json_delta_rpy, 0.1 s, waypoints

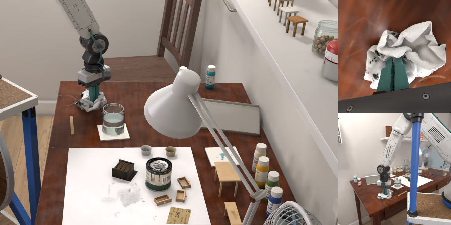R 399 453 15, -1 -1 -100, 0 -100 1, 3. Camera 1640 -710 940, -53 69 -49, 77 64 6

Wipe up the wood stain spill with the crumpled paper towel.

{"arm": {"position": {"x": -28.8, "y": 26.8, "z": -1.2}, "rotation": {"roll": 0.3, "pitch": -0.4, "yaw": 0.1}}}
